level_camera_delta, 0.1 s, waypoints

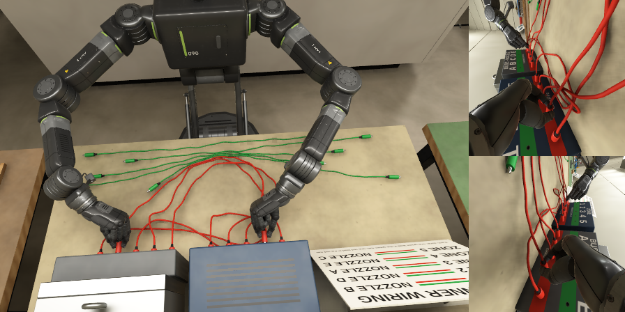R -343 832 169, 3 71 -71, 100 0 5, 3, tips 15 35 124, 16 60 126, 7 45 62, -10 43 55, -22 42 50. L 70 831 196, 3 66 -75, 100 0 4, 3, tips 15 -35 125, 16 -60 126, 7 -46 63, -10 -43 56, -22 -42 51. Base. Camera 887, -2 88 47, 100 2 0

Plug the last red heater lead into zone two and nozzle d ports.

R500500494500499499497t502516495i503483494m500500500r499500500l500500500 L500500494501500500497t503481494i502517494m500501500r500501500l500500500 B500500500
